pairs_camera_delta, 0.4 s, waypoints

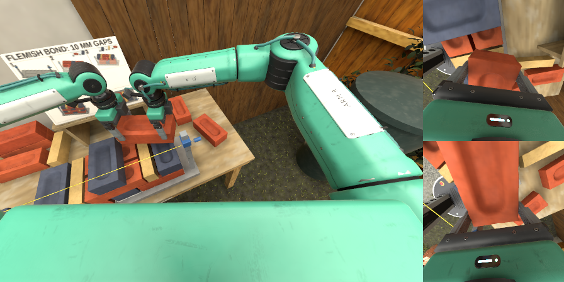R -184 -63 571, 0 55 83, -4 -83 55, 102. L -345 -58 568, 0 55 83, -4 -83 55, 102. Base. Head -1 56. Camera 736, 0 -56 -83

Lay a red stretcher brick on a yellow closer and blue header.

R: position x=-6 y=+36 z=-28 rotation rx=-0.2 ry=-13.1 rz=-18.7 grip=-10 | L: position x=+10 y=+88 z=-63 rotation rx=+0.0 ry=-12.3 rz=-18.9 grip=-10 | base forward=+0 left=+0 turn_left=+0.0
